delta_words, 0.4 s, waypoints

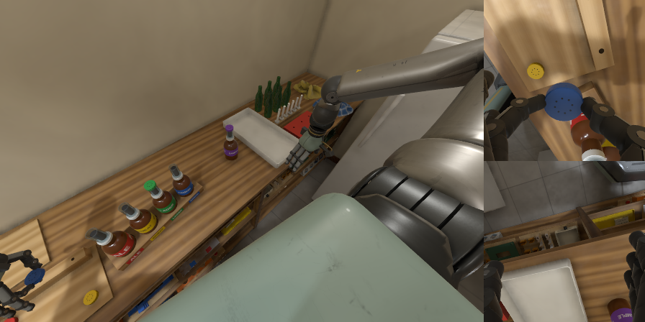R 269 557 448, 1 100 0, -85 1 -52, 126, tips 0 -75 145, 23 74 147, 0 74 147, -23 74 147. L -609 586 30, 8 100 2, -30 0 95, 33, tips 0 26 144, 23 -78 145, 0 -25 146, -23 -78 145. Base. Camera 1655, 0 79 61, 100 0 0

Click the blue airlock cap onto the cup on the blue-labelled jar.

R away 1 L right 85 up 69 away 98 tipaway 1 tipright 3 close 14t500458475i500500500m500559454r500500500 B500500500
